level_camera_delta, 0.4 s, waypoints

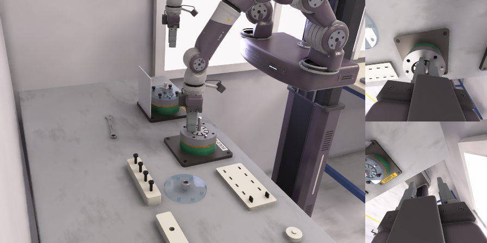R -19 474 1593, 0 100 0, -8 0 100, 56. L 60 592 1069, 1 100 -1, -7 1 100, 14. Base. Camera 1527, 3 47 88, 100 -6 0

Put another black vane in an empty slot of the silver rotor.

R500500500 L500478499500500500500 B500500500
